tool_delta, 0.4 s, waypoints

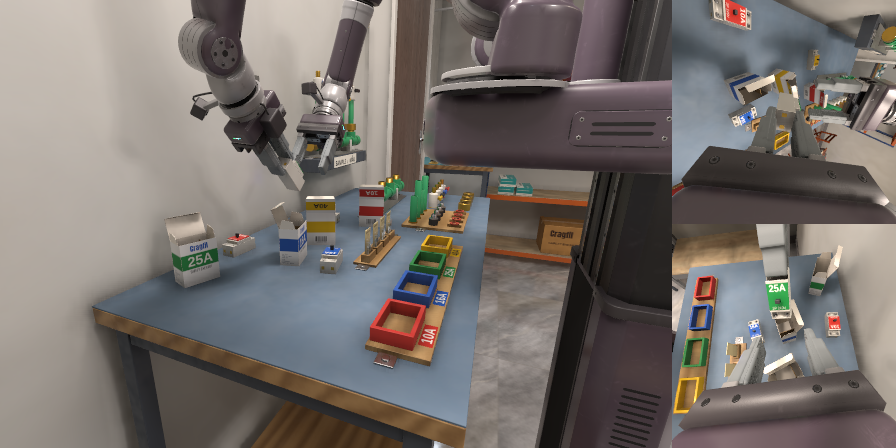R -58 83 744, -27 73 -62, -94 -6 34, 56. L -102 66 644, 28 73 63, 39 -68 62, 24. Base. Camera 1121, 0 28 96, 100 0 0

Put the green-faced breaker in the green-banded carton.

R423521466513471434500 L521484480517492579494 B500500500
